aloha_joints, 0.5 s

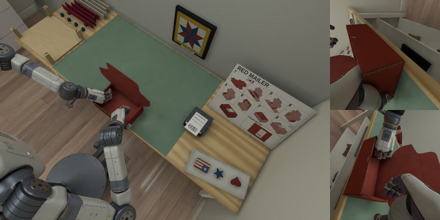R joints 18 44 -21 131 43 -74 -29, 491 -198 927, 48 -22 -85, 42 91 0, 48, tips 15 15 125, 21 79 126, 4 78 126, -12 80 122, -27 81 110. L joints 70 35 -103 109 13 -42 0, 561 37 828, 78 14 -62, -3 98 18, 4, tips 13 -39 123, 20 -58 125, 4 -57 124, -12 -55 121, -27 -56 108. Torso joints 682. Base. Camera 313 -511 1837, 34 20 -92, 60 -80 5
[1.222, 0.615, -1.796, 1.895, 0.220, -0.732, -0.007, 0.04, 0.013, -0.039, 0.123, 0.020, -0.058, 0.125, 0.004, -0.057, 0.124, -0.012, -0.055, 0.121, -0.027, -0.056, 0.108, 0.313, 0.763, -0.358, 2.294, 0.743, -1.300, -0.513, 0.50, 0.015, 0.015, 0.125, 0.021, 0.079, 0.126, 0.004, 0.078, 0.126, -0.012, 0.080, 0.122, -0.027, 0.081, 0.110, 0.682, 0.000, 0.000, 0.000]

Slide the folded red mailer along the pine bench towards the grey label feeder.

[1.285, 0.562, -1.820, 1.692, 0.328, -0.550, -0.091, 0.00, 0.017, -0.069, 0.108, 0.020, -0.042, 0.118, 0.004, -0.050, 0.121, -0.012, -0.052, 0.120, -0.027, -0.056, 0.108, -0.027, 0.921, -0.010, 2.359, 0.568, -1.256, -0.301, 0.50, 0.015, 0.015, 0.125, 0.021, 0.079, 0.126, 0.004, 0.078, 0.126, -0.012, 0.079, 0.122, -0.027, 0.081, 0.110, 0.681, 0.000, 0.000, 0.000]
